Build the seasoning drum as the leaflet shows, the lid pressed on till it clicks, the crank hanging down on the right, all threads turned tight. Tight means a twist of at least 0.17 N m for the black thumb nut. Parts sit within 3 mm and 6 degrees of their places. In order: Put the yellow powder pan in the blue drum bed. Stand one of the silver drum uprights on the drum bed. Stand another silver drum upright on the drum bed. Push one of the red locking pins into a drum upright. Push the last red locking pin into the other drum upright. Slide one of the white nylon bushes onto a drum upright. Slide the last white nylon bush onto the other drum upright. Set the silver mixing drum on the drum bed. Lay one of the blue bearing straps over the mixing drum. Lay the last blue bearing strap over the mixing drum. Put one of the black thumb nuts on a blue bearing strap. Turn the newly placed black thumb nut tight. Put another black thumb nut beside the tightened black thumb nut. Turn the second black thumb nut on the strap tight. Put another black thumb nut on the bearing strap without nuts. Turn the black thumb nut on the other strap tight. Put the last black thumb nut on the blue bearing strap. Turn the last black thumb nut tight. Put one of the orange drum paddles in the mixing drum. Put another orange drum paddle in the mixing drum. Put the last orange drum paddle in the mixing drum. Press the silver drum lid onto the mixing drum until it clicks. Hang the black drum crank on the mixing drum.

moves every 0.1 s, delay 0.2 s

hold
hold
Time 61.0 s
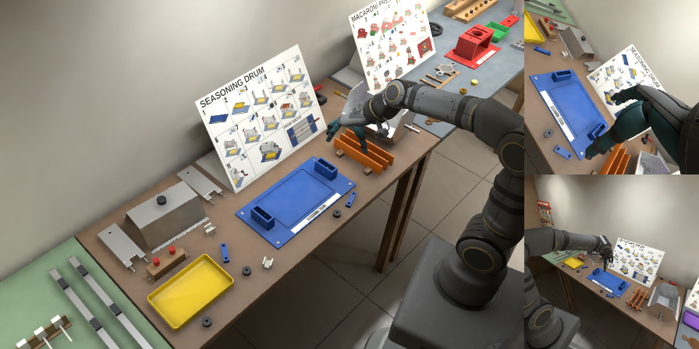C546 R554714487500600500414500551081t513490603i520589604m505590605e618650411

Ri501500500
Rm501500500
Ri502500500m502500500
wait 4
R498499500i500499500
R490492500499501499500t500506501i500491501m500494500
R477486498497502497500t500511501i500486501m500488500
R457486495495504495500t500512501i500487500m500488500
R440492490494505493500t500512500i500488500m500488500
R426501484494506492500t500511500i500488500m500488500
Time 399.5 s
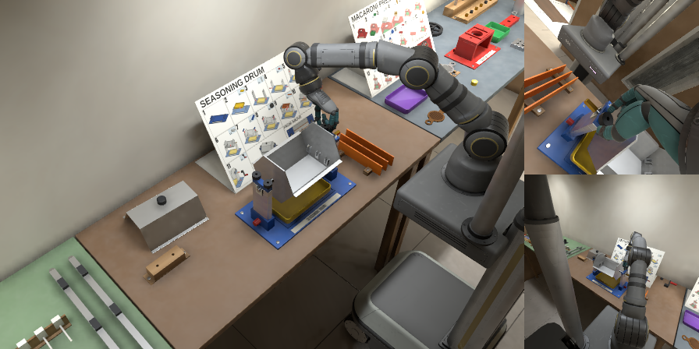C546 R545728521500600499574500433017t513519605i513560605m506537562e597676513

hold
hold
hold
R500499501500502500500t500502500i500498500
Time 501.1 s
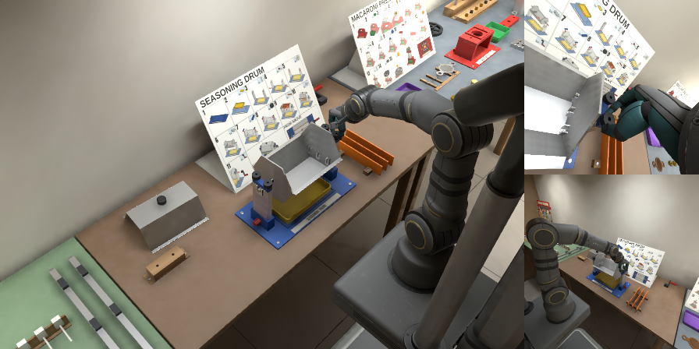C546 R551729513500600499473501596007t507525603i514552605m506536556e591650424

R501499502501539500500t514530486m500501498
R501499502501537500500
R501499501500531500500
R500499501500524500500t516531486i505472486
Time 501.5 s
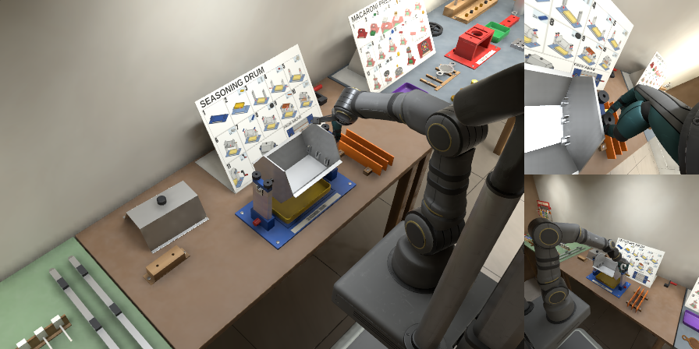C546 R551729513499600500513500599007t506525603i514552605m506537554e589650426

R500499500500518500500
R500499500500515499500t518531485
R500499500500513499500
R500500500500496500500
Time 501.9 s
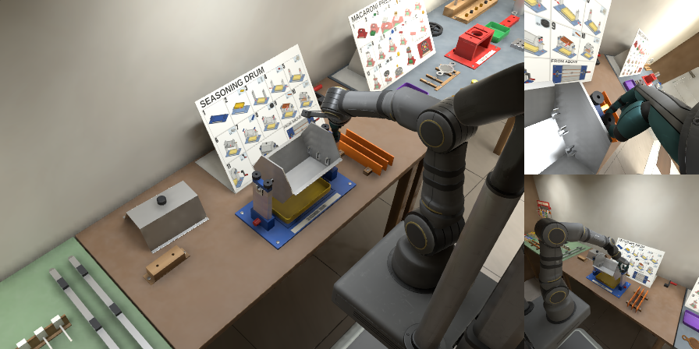C546 R551729513499600500540500591007t505525603i514552605m506537553e586651430

Rt519531485
hold
Rt519532484
hold
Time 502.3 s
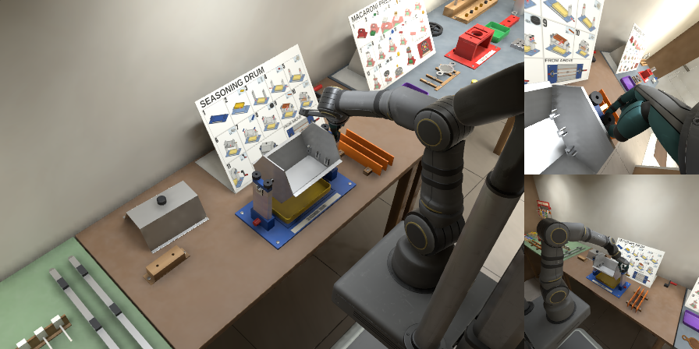C546 R551729513500600500543500590007t506525603i514552605m506537553e586651431

Rt512522493i502480492
R500499501t503505499i500495499
R500498501t500499500i500501500
Rt501499500
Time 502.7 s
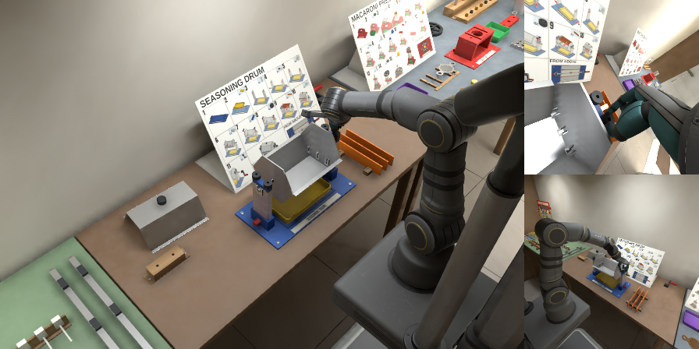C546 R551729513499600500540500592008t507525604i514552605m506537553e586651430

Rt501498500i500502500
Rt501498500i500502500
R500499500t503494500i500506500m500499502
Rt505495501i499507500m500500505
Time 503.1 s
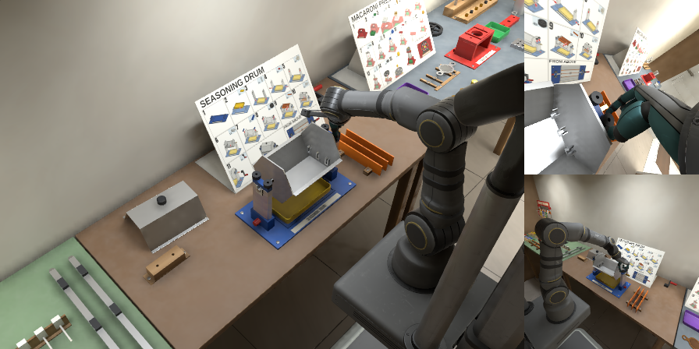C546 R551729513499600500540500592011t506522604i514555605m506537553e586651430

Rt505497501i499504500m500499506
Ri499501500m500500505
R500493501t502501500m500500504
R500482501m500500503
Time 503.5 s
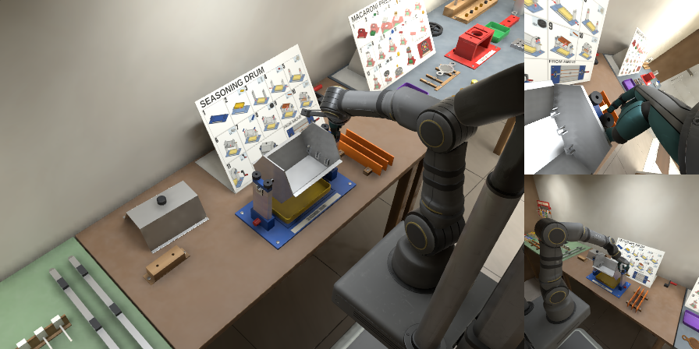C546 R551729513499600500541500591019t510517604i514561605m506537557e586651430

R500472501t501501500
R500466500
R500471500
hold
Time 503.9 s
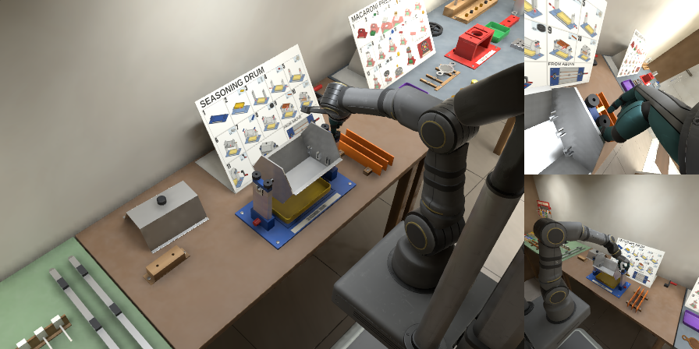C546 R551725513499600500540500591018t512518604i513561605m506536562e587651429

hold
R500497501
hold
hold
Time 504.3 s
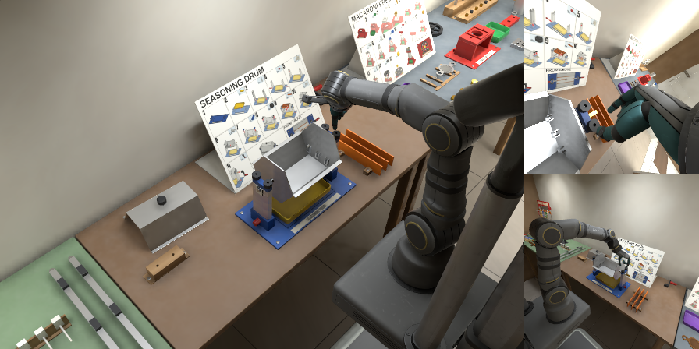C546 R551718513499600500541500591018t512518605i513561605m506536562e588650427

hold
hold
hold
R500500502
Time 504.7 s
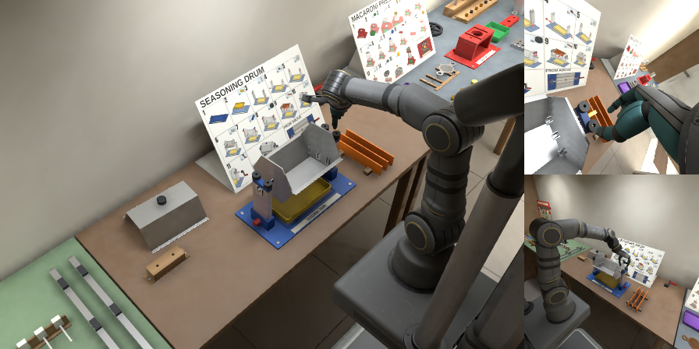C546 R551717513499600500541500591018t512518605i513561605m506536562e588650427

hold
hold
hold
hold
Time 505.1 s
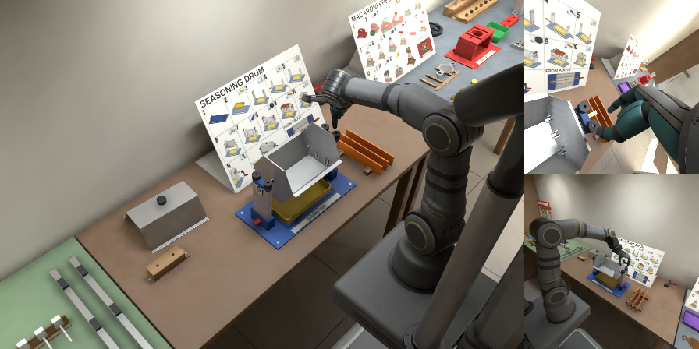C546 R551717513499600500541500591018t512518605i513561605m506536562e588650427

Rt500499500i500501500m500500501
Rt500494501i500508501m499501509
Rt500484501i503517501m498506525
Rt500477499i505523499m499529538
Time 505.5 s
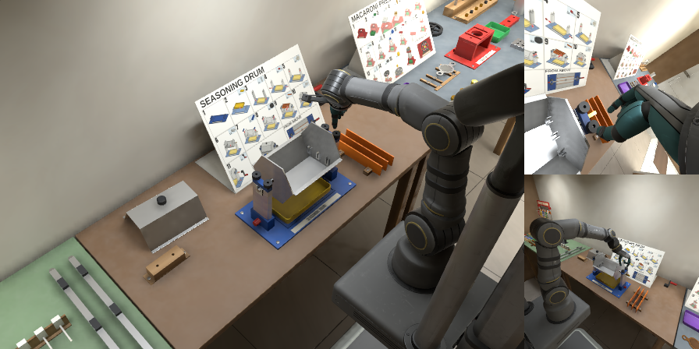C546 R551717514499600500541500591018t512518605i513561605m506536562e588650427

Rt501478498i505520498m499546532
Ri504512498m501541517
Rm502528504
hold
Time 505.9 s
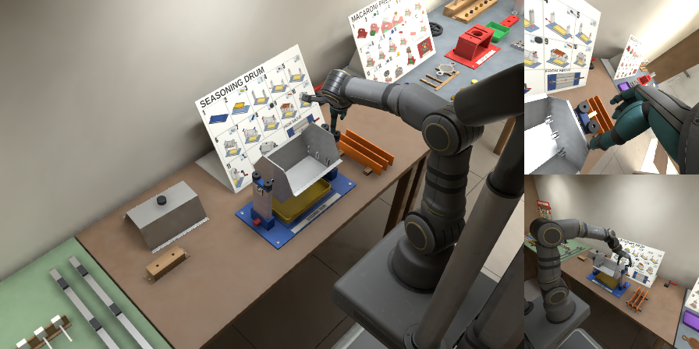C546 R551717514499600500541500591064t512497605i517584605m503561602e588650427

Ri501500500m501506499
hold
hold
hold
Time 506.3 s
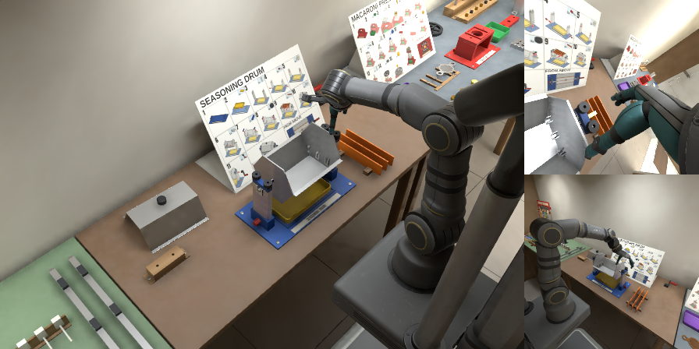C546 R551717514499600500541500591081t513490603i520589604m505589606e588650427

R506495505500502500500t500502500i500498500m500497500
R513491511500503500500t500507501i500492501m500492500
R525499521500506500500t500512501i500488501m500487500
R535512529500508500500t500514500i500491499m500488500
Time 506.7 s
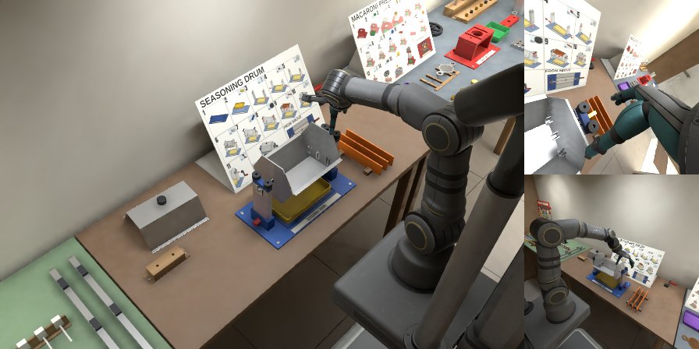C546 R551717514499600500541500591081t513490604i520588605m505589605e588650427

R542529535500511500500t499512500m500488500
R544540537500513500500t499512500i500494499m500488500
R544549537500515499500t500514500i500489500m500488500
R544553536501515499500t500513500i500487500m500488500
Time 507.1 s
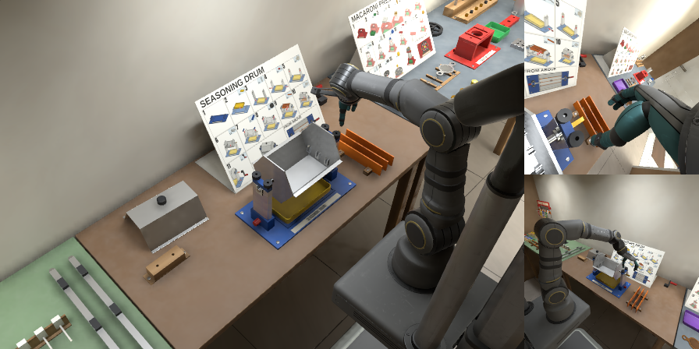C546 R560719521499600500547500588057t513505604i520575605m505574605e587651431

R541557534501515499500t500511500i500488500m500488500
R539558532501514499500t500503500i500489500m500495500
R533557527501513499500t500503500i500495500m500496500
R528553523501511500500t500500499i500499500m500499500
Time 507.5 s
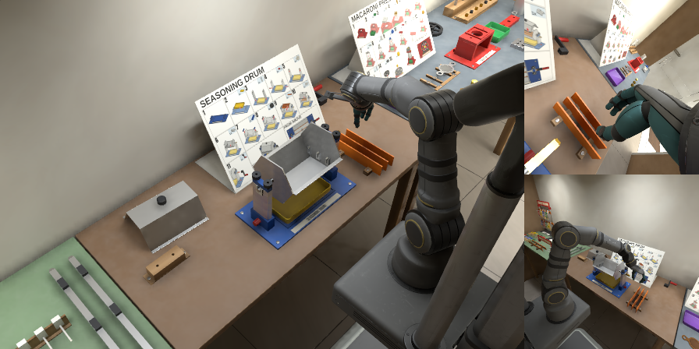C546 R574734532500600500561500580028t513520605i520562605m505559605e584654443

R520547516501509500500t501508498i500497499m500495499
R513538511501506500500t500501500i500498500m500499500
R508527506t500504499i500497499m500498499
R503516504500502500500t501511497i499494498m500494498
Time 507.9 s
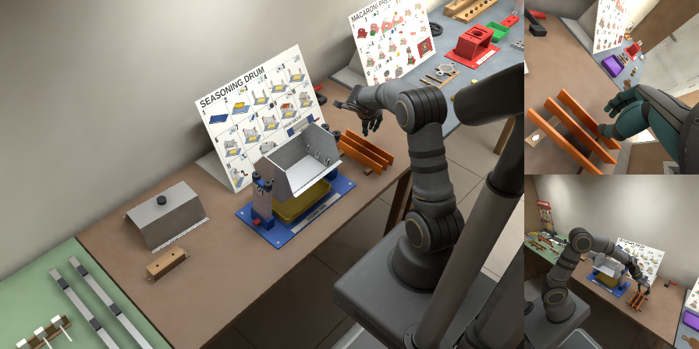C546 R583751540500600500570500571020t513523604i520556605m505555605e581661455

R502508502t500500501i500499500m500499500
Rt500504499i500498500m500498499
Rt499493502i501503501m500504501
Ri500503501m500504501
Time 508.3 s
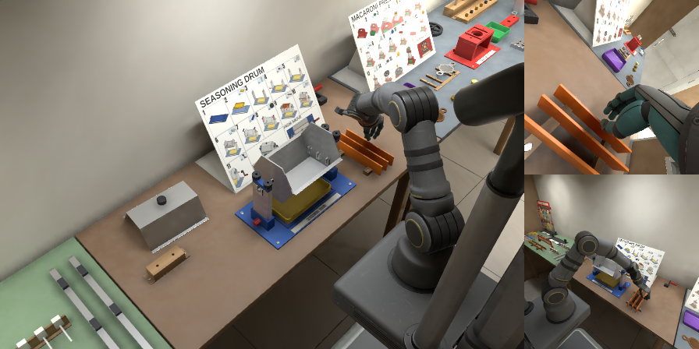C546 R585758541501600500573499569007t513531602i519551604m505550604e580665459

Ri500503501
hold
hold
hold
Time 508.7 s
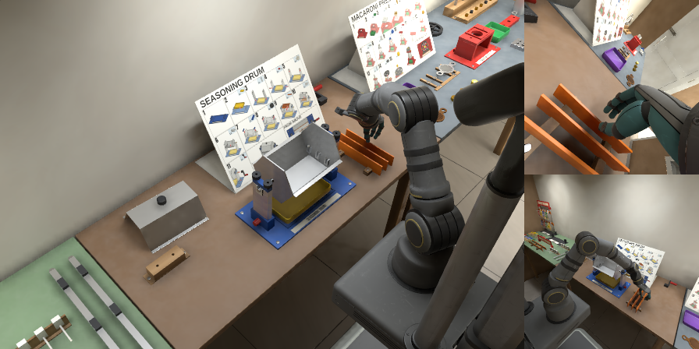C546 R585759541500600500573499569017t512525604i520554605m505554605e580665459

hold
hold
hold
hold
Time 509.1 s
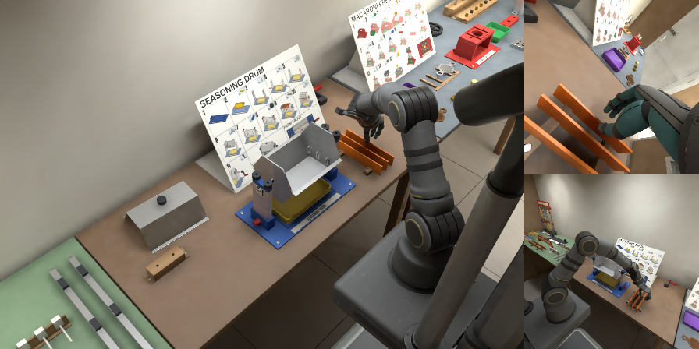C546 R585759541500600500573499569018t512524604i520555605m505555605e580665459

R500508500
R500515500
R500520500
R500520500
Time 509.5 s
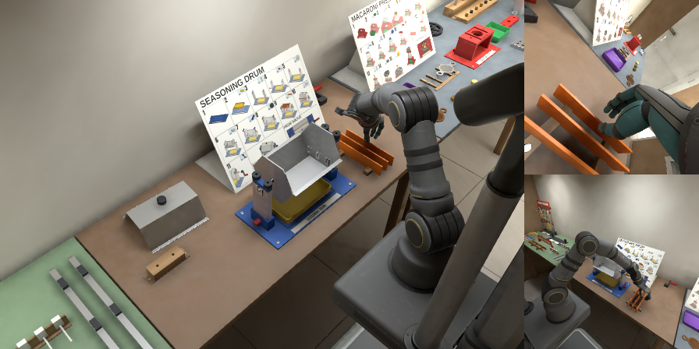C546 R585759541500600500573499569018t512524604i520555605m505555605e580665459

R499514500501500500500
hold
hold
hold
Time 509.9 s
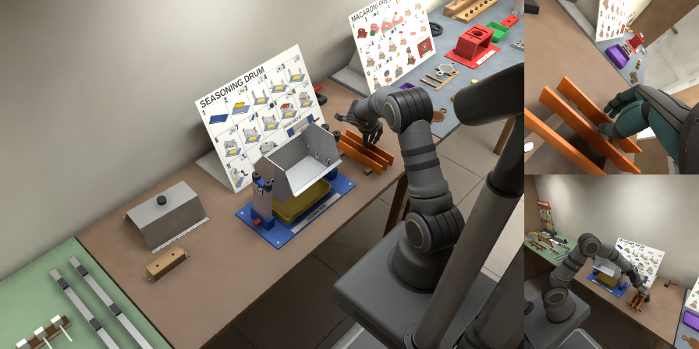C546 R585765541500600500573499569018t512524604i520555605m505555605e578668462

hold
hold
hold
hold
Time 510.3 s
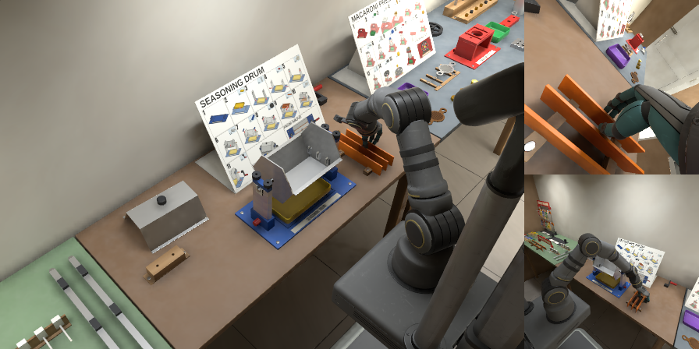C546 R585765541501600501573499569018t512524604i520555605m505555605e577668462

hold
hold
hold
hold
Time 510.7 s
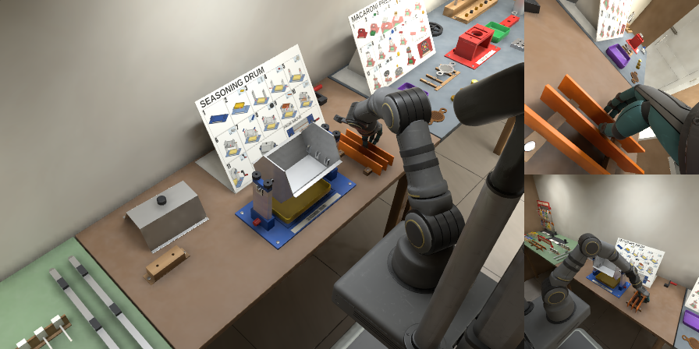C546 R585765541501600501573499569018t512524604i520555605m505555605e577668462

Rt500501500i500499500
Rt500505500i500495500m500496500
hold
Rt500505500i500494500m500496500
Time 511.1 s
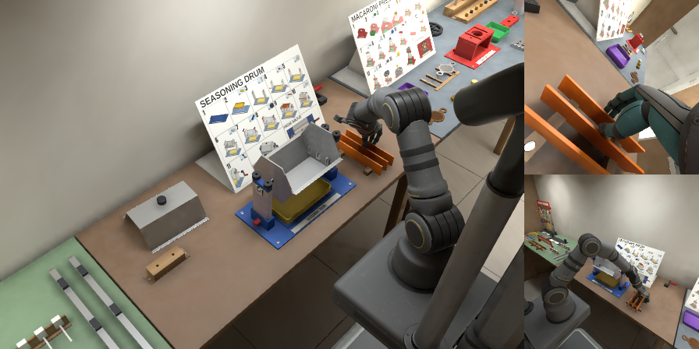C546 R585765541501600501573499569018t512524604i520554605m505555605e577668462

Rt500505500i500494500m500495500
Rt500504500i500494500
Rt500505500i500494500m500495500
Rt500502500i500497500m500495500
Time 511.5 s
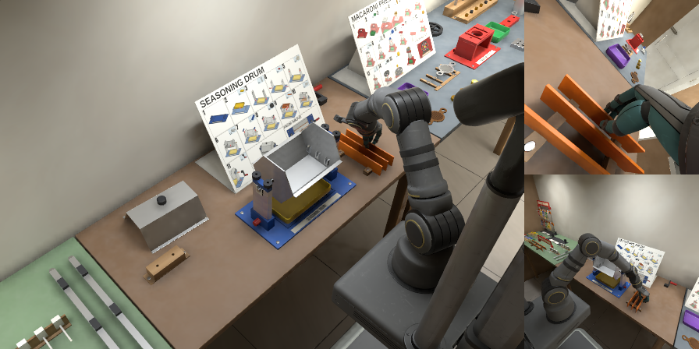C546 R585765541501600501573499569006t512530605i520548606m505550605e577668462

Rt500500499i500499499m500495500
Rt501509497i498493498m500498499
Rt503523491i497489496m499494496
Rt504533483i496485493m499489492
